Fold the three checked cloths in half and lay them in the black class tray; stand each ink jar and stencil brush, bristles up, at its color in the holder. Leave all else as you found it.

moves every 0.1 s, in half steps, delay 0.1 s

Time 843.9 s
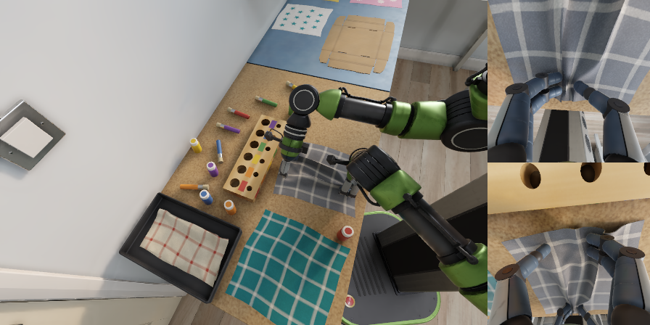C559 R523666343500600500542500591057t500461645i512535646m488535646e611605330 L565667324500600500542500591017t500516643i512482645m488483645e602606234

Rm500507501 Lt500503501i500499501
Ri500507501 Lt500503501m500498501
Rt500497500
hold
Rt500498500i500506501 Lt500503501i500498501
Rm500507500
Rt500499500 Lm500497501
R502498500 L502504498t500509502i500492502m500492502
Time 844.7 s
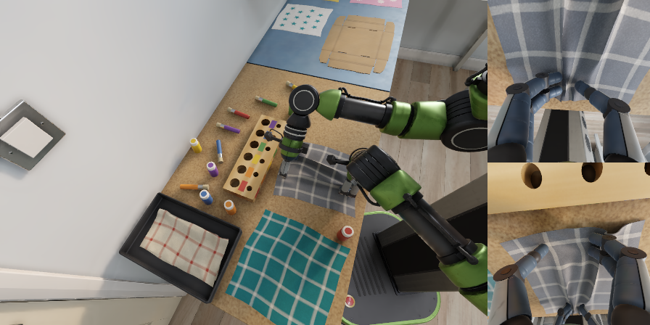C559 R523666343500600500542500591060t500460646i512537646m488537647e611605330 L565667324500600500542500591018t500518644i512482645m488483645e602606234

R502492500m500504501 Lt500519502i500483502m500482502
R502488500m500502501 L499504496t500525502i500476502m500475502
R502484502t500502500i500501500m500497500 L499506494t500524501i500476501m500475501
R502484502t500503500i500496500m500495500 L501506492t500520500i500478500m500477500
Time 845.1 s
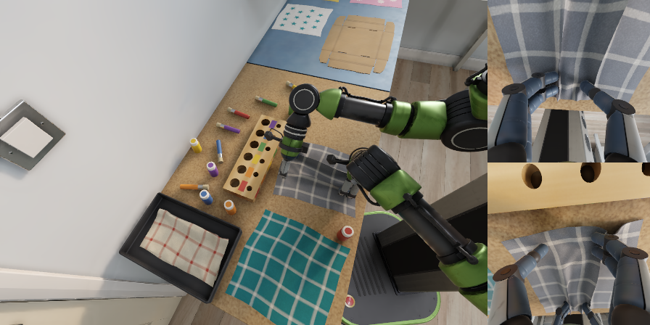C559 R523665343500600500542500591067t500459646i512543647m488543647e611605329 L565666324500600501542499591046t500534646i512470646m488471646e602606234

R503486504i500495499m500495499 L501508490t500512499i500481499m500481499
L501506490i500483499m500483499
R503496504m500498500 Li500486499m500485499
R503498504i500499500 L499506492i500489500m500488500
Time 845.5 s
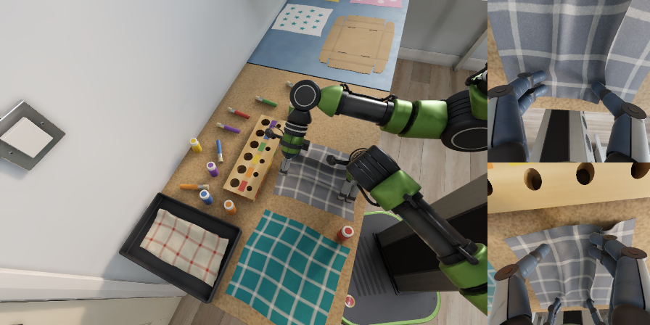C559 R523663344500600500542500591059t500462646i512538647m488538646e611605329 L565666323500600500542500591070t500545645i512457646m488457645e602606234

R505498505i500499500 Lt500502500i500496501m500496501
R505498505 L501504492t500494500i500507501m500505501
R505500505 Lt500487500i500513501m500510501
R503500504 L499506492t500482498i500517500m500514500
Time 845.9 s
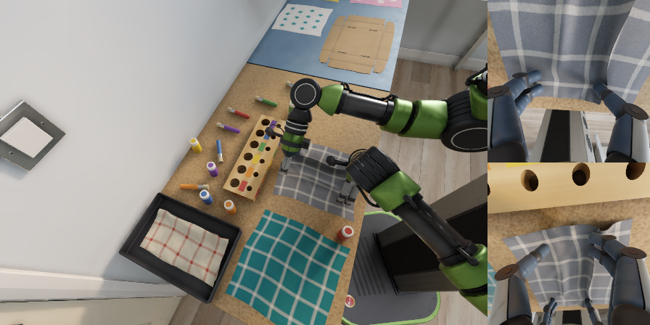C559 R524663345500600500542500591058t500462646i512537647m488537647e611605329 L564666323500600500542500591075t500546645i512452646m488454646e602606233

R503500504 Lt500487499
L502506498t500493499
Lm500509500
Lt500501501m500506500
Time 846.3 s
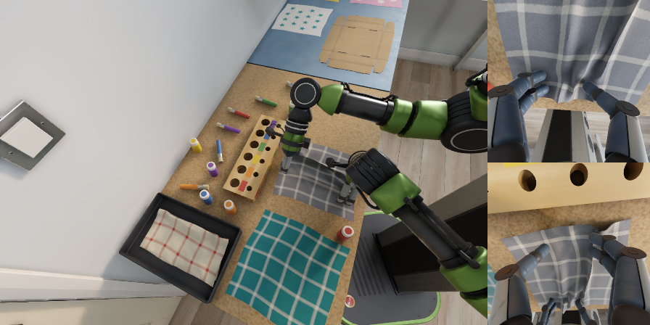C559 R524663345500600500542500591058t500462646i512537647m488537647e611605329 L564666321499600499542501591052t500529644i512458646m488463646e602606233

R502498502 Lt500502501i500510500
Lt500503501m500504500
Li500508500
Lt500503500i500507500m500503500
R502500500
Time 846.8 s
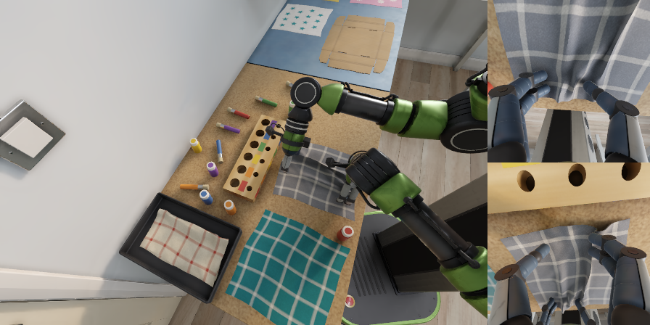C559 R524663346500600500542500591058t500462646i512537647m488537647e611605329 L564666321499600499542501591052t500531645i512460646m488464646e602606233

hold
Lt500502500
Li500507500m500503500
hold
hold
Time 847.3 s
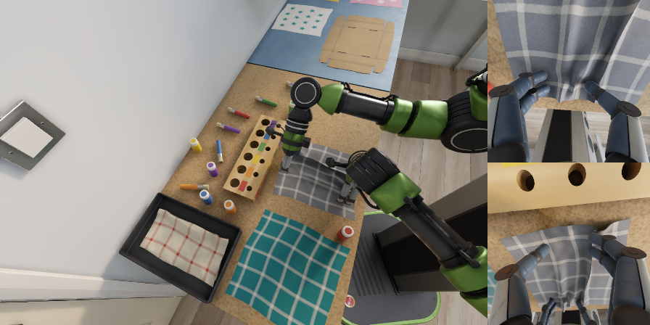C559 R524663346500600500542500591058t500462646i512537647m488537647e611605329 L564666321499600499542501591056t500534645i512459646m488463646e602606233

hold
R500500500
hold
hold
hold
hold
hold
hold
hold
hold
Lm500502500
hold
hold
hold
Li500507500
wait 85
R502492500500498500500t500506500i500494500m500494500 L504494501t500498500i500508500m500504500
R502486502502496500500t500512500i500488500m500488500 L502484500500500500500t500490499i500515499m500511499
R505482505504494497500t500512500i500488500m500488500 L498472498498500500500t500481495i500521497m500518497
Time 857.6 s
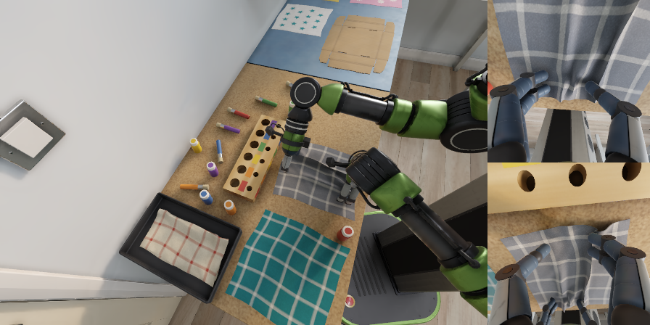C559 R524662346500600500541500591050t500466646i512533647m488533647e611605329 L564666322500600499542501591049t500532645i512466646m488466646e602606233

R511482509504490497500t500512500i500488500m500488500 L493466495t500474492i500523495m500522495
R521484521502488500500t500507498i500495499m500494499 L482472488t500501502i500500501m500500501
R535488534502488500500t500503500i500497500m500497500 L469480482t500505505i500500503m500500503
R548494542500486500500t500506498i500496499m500495499 L456488476t500503503i500499502m500499502
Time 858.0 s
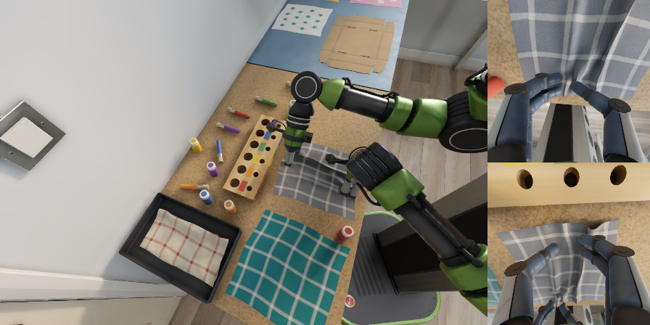C559 R526660349501600502536498593029t500477645i512523646m488523647e611605329 L562661321499600498542502591020t500517642i512480644m488480644e602606233

R555496545500486500500t500513496i500490497m500490497 L448492475t500487495i500511497m500511497
R556498539500484500500t500502500i500499500m500498500 L445494479t500498500i500502500m500501500
R554498529502482500500t500496502i500501501m500502501 L446496487t500505502i500498501
R540500515502486500500 L459498493
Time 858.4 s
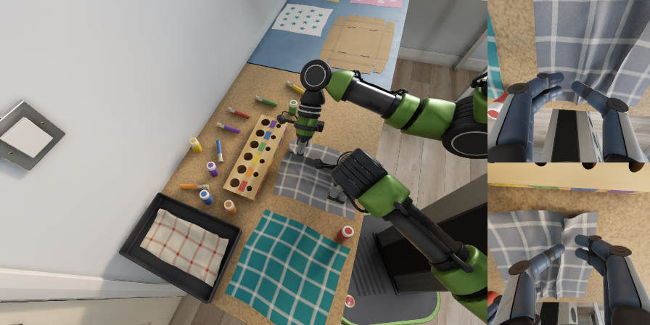C559 R536659356500600502526498596019t500482644i512519646m488518646e612604324 L552660317500600498542501591018t500516644i512482646m488481645e599605235

R525500505 L477500497
hold
hold
hold
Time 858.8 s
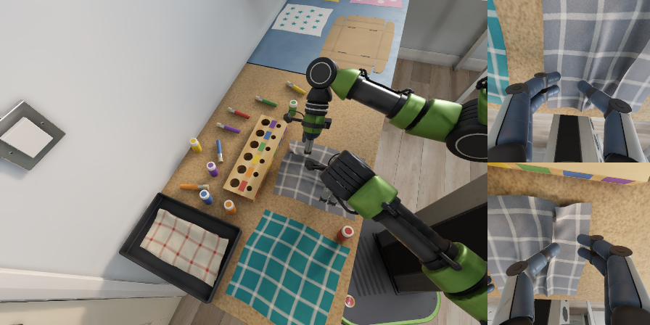C559 R539659357500600502523498597026t500478646i512521646m488521647e613604323 L549660316500600498542502591025t500522645i512479646m488479646e598605236

R522500495500492500500 L480500503
R539504493500484500500 L459502508
R549510491500480500500 L447506509
R549518489500480500500 L449514511
R539528493500484498500 L461524509500500502500
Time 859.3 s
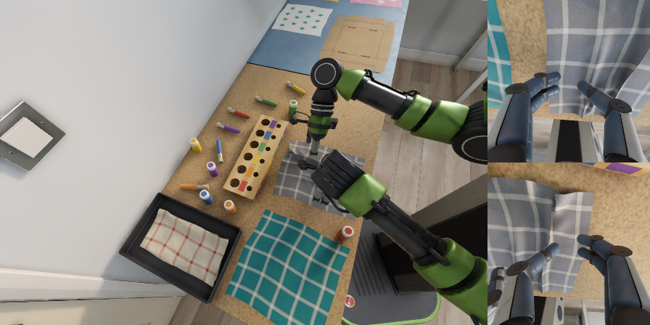C559 R545660356500600502515498599026t500478646i512521646m488521647e616603319 L542661318500600498542502591025t500522645i512479646m488479646e593604240

R527534492500488498500 L473532508
R516528496 L488528504
R508518497 L496518503
R502510500 L500510500
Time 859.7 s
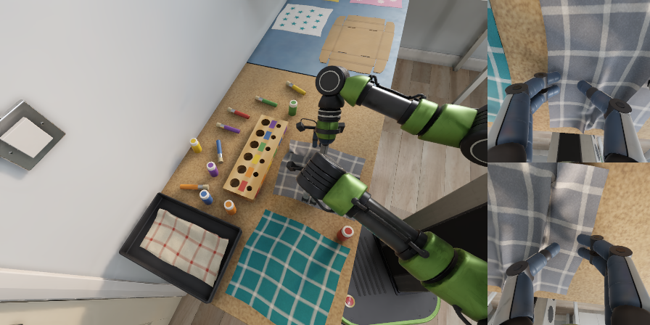C559 R549666355501600502508498600026t500478646i512521646m488521647e617602318 L537666319499600498542502591025t500522645i512479646m488479646e590603242

R502506500
R502506502 L502504498
R503504504 L499504496
R505504507 L499504492
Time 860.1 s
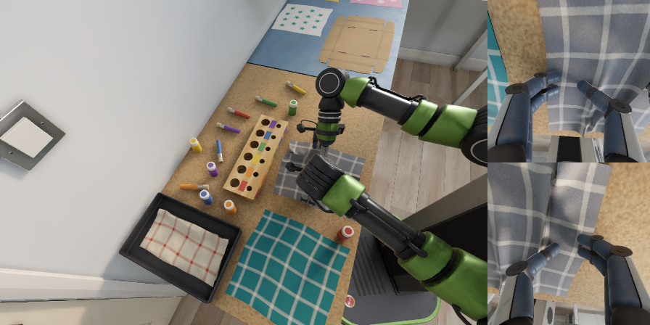C559 R549666355500600502508498600026t500478645i512521646m488521647e617602318 L537666319499600499542502591025t500521645i512479646m488479646e590603242

R505504509 L496504488
R508504511502500500500t500501500 L496504486
R510506513 L496504484t500499500
R510506515t500504499 L494504483
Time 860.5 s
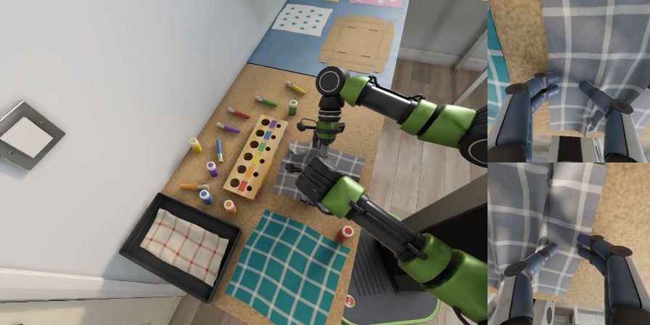C559 R549666357500600501508499600029t500474646i512521646m488521647e616602318 L537666318499600499542501591029t500525646i512479646m488479646e590603242

R510506513t500506499 L494504483t500496500
R508506513t500505499i500498500m500498500 L496504482
R508506511t500508498i500496499m500495499 L498504486t500494499
R505504509t500512497i500493498m500492498 L498506488
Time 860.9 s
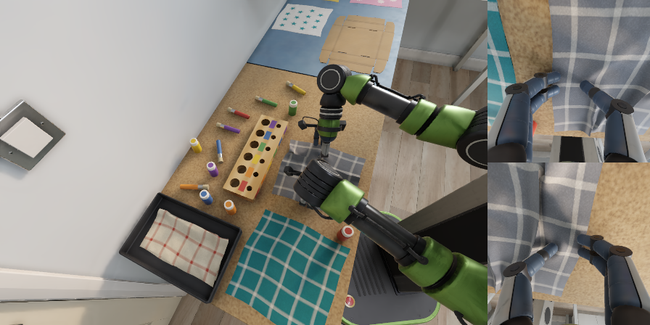C559 R550666358500600501508499600030t500474646i512521646m488521647e615602317 L536666316499600499542501591030t500526646i512479646m488479646e591603241

R505504507 L499506490t500493499
Rt500509498
Rt500504499i500499500m500499500
Rt500502500i500500501 Lt500494499
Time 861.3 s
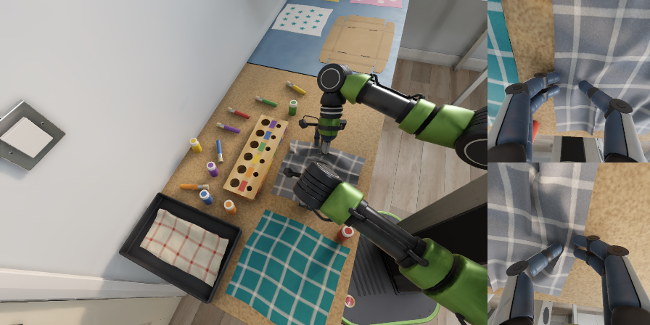C559 R551666359500600502508498600015t500481644i512514645m488513645e615602317 L535666315499600499542501591027t500523646i512479646m488479646e591603241

Rt500501500i500501501m500502501
Rt500500501i500502501 Lt500494498
hold
R500498500t500499501i500503501m500503501 L501500494t500503499i500491500m500491501
R500488500t500495501i500507501m500508501 L503486495t500509500i500489500m500490501
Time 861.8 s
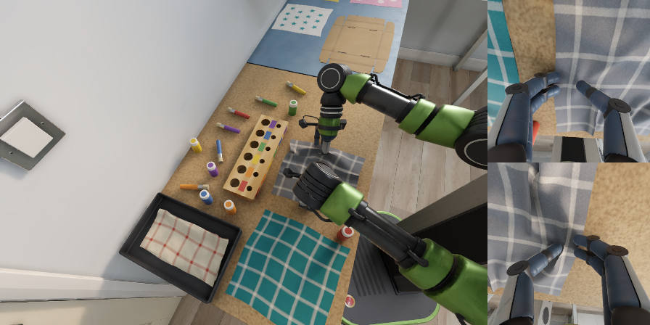C559 R551666359500600502508498600018t500481645i512516646m488515646e615602317 L535666315499600499542502591024t500520645i512479646m488479646e591604240

R496478499502502500500t500490501i500512501m500513501 L508476497498500500500t500511500i500488500m500488500
R491470495t500489500i500513500m500513500 L514470500i500494500m500494500
R481470491500508500500t500492500i500509500 L525472505t500504500i500499500m500499500
R470474486500516500500 L540476509
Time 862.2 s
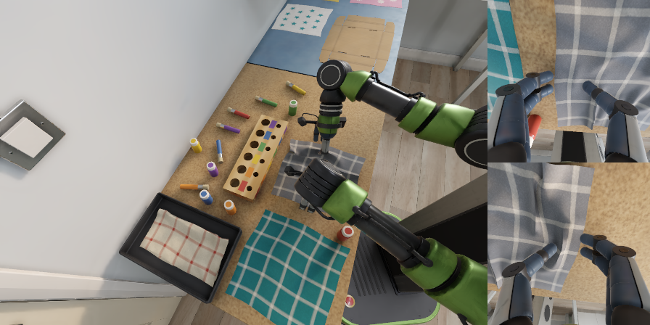C559 R550663359500600503509497600038t500471646i512527647m488527647e615602318 L536663315499600498542502591045t500530645i512469646m488469646e592604240

R459478479500522500500 L554482513
R450484474500526500500 L563486518498500498500
R446488471500526502500 L567490519
R445494469500526502500 L565494521
